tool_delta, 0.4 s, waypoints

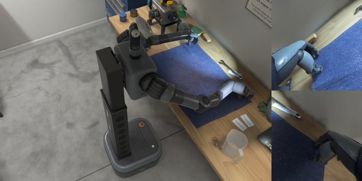R 744 1560 1118, 1 100 2, 90 -2 44, 33, tips 17 23 123, 26 72 125, 6 73 124, -15 72 121. L 459 1559 1681, 2 100 1, -89 2 -45, 38, tips 17 -19 124, 26 -74 125, 6 -73 125, -15 -74 121. Base. Camera 1577, -1 80 61, 100 2 0

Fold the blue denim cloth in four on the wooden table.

R500500504501500500509t500494501i501501500m500502500r500501500 L499501505500500500499t500499499i500499500m500499500r500500500 B500500500
